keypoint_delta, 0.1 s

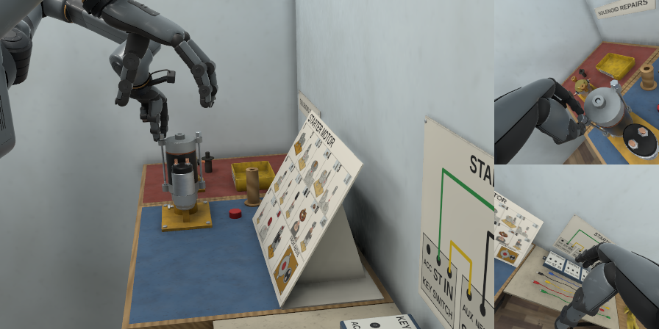R -120 176 870, 0 100 0, 100 0 -6, 96, tips 17 -13 122, 29 106 123, 6 107 125, -18 107 121. L -232 397 1516, 1 100 -1, -13 -1 -99, 4, tips 16 -32 123, 25 -61 125, 6 -45 64, -14 -43 56. Base. Camera 1461, -1 31 95, 100 5 0

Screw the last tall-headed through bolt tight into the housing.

R501500500 L499501498511500494492501502t500503500i500497499m500500500r500500500 B500500500
